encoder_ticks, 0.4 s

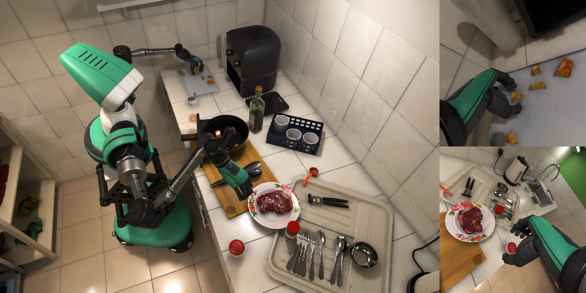R joints 123 93 -80 108 63 -109 58, 391 -532 263, -1 0 -100, 55 -84 0, 54, tips 15 12 124, 21 81 126, 4 81 126, -12 82 122, -27 84 109. L joints 106 79 -107 86 72 -51 35, 558 517 24, -1 0 -100, -94 -35 1, 40, tips 15 -19 124, 24 -74 125, 6 -75 125, -10 -40 66, -21 -39 59. Torso joints 241. Base. Camera 171 -998 1123, 20 60 -77, 93 -36 -4
3445,3102,1139,3282,2770,805,2710,54,15,12,124,21,81,126,4,81,126,-12,82,122,-27,84,109,3260,2946,833,3024,2866,1468,2450,40,15,-19,124,24,-74,125,6,-75,125,-10,-40,66,-21,-39,59,241,0,0,2048

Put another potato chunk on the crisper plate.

3445,3101,1139,3281,2770,804,2711,54,15,12,124,21,81,126,4,81,126,-12,82,122,-27,84,109,3251,2946,831,3024,2862,1478,2456,39,15,-21,124,24,-74,125,6,-74,125,-10,-40,66,-21,-39,59,241,0,0,2048
